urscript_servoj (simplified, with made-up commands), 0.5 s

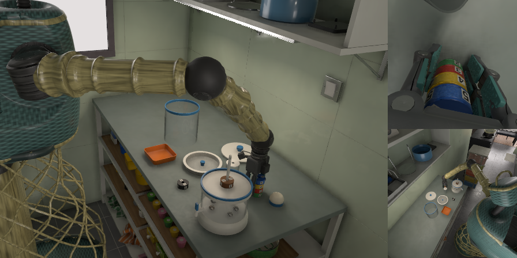R joints 102 35 36 81 -68 -48 -81, 830 -338 25, 0 0 -100, 92 40 0, 46. Torso joints 779. Base. Camera 162 -1319 884, 33 82 -47, 94 -33 7
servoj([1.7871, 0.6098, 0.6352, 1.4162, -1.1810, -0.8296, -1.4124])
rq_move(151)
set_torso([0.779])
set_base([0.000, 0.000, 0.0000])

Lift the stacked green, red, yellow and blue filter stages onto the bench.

servoj([1.7842, 0.6097, 0.6346, 1.4162, -1.1818, -0.8265, -1.4204])
rq_move(105)
set_base([0.000, 0.000, -0.0003])
